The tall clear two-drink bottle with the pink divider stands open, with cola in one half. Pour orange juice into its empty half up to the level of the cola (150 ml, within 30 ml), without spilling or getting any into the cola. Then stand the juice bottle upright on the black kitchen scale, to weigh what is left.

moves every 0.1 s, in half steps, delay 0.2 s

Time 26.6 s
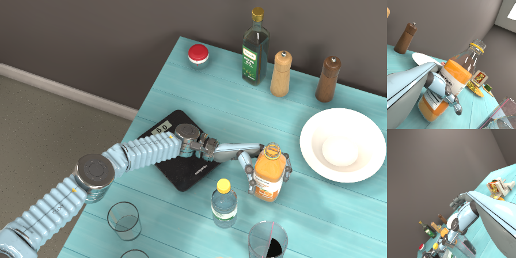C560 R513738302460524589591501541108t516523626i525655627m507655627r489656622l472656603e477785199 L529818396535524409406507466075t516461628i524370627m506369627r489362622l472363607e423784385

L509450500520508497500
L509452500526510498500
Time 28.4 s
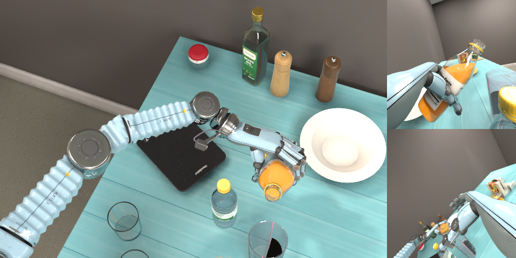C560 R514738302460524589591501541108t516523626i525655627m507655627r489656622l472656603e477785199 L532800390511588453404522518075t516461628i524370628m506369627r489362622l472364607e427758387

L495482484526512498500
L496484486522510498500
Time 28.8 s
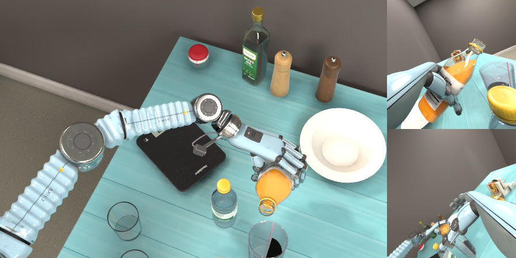C560 R514738302460524589591501541108t516523626i525655627m507655627r489656622l472656603e477785199 L531797387509595471407519531075t516461628i524370628m506369628r489363623l472364607e425752388

Lt500491501i500509500m500506499r500502500l501500500
L497494501500500500500
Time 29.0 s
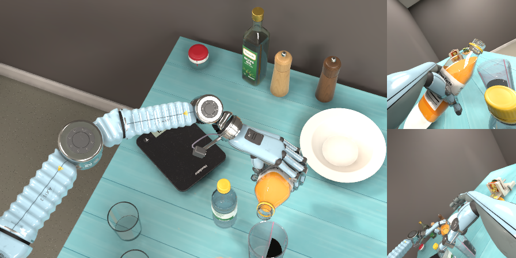C560 R514738302460524589591501541108t516523626i525655627m507655627r489656622l472656603e477785199 L531797387509597476407517534075t516461628i524370628m506369628r489363623l472364607e424750388

hold
hold
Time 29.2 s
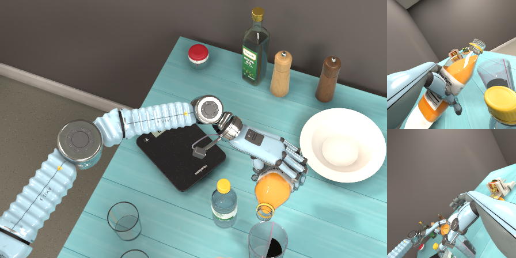C560 R514738302460524589591501541108t516523626i525655627m507655627r489656622l472656603e477785199 L531797387509597476408517534074t516461628i524371627m506369627r489363622l472363607e424750388

hold
hold
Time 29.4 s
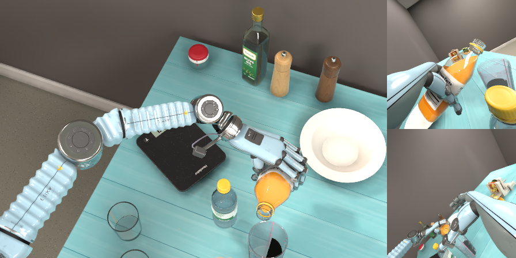C560 R514738302460524589591501541108t516523626i525655627m507655627r489656622l472656603e477785199 L531797387509597476408517534074t516461628i524371627m506369627r489363622l473363607e424750388

L497492496
hold
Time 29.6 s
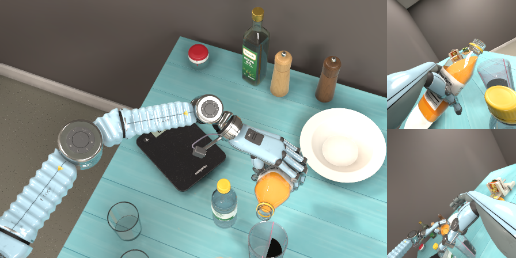C560 R514738302460524589591501541108t516523626i525655627m507655627r489656622l472656603e477785199 L531797387509597476408517534074t516461628i524371627m506369627r489363622l473363607e424750388

hold
hold
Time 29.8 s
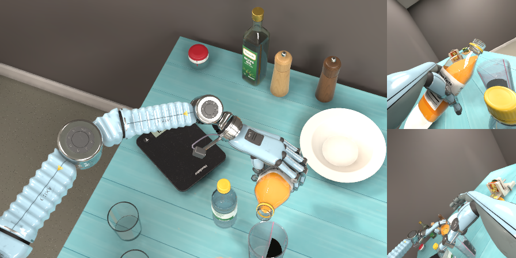C560 R514738302460524589591501541108t516523626i525655627m507655627r489656622l472656603e477785199 L531797387509597476408517534074t516461628i524371627m506369627r489363622l473363607e424750388

hold
hold
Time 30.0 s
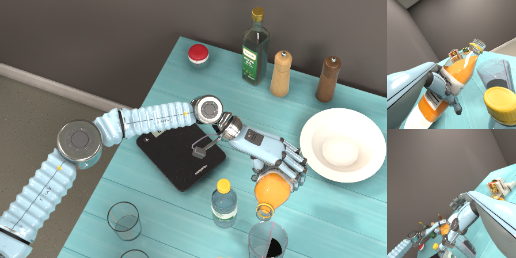C560 R514738302460524589591501541108t516523626i525655627m507655627r489656622l472656603e477785199 L531797387509597476408517534074t516461628i524371627m506369627r489363622l473363607e424750389

hold
hold
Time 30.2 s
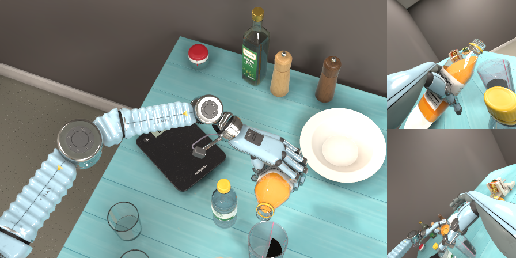C560 R514738302460524589591501541108t516523626i525655627m507655627r489656622l472656603e477785199 L531797387509597476408517534074t516461628i524371627m506369627r489363622l473363607e424750389

hold
hold
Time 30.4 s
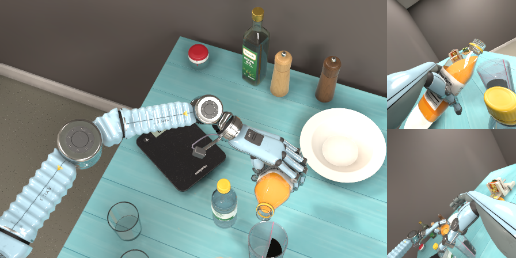C560 R514738302460524589591501541108t516523626i525655627m507655627r489656622l472656603e477785199 L531797387509597476408517534074t516461628i524371627m506369627r489363622l473363607e424750389

hold
hold
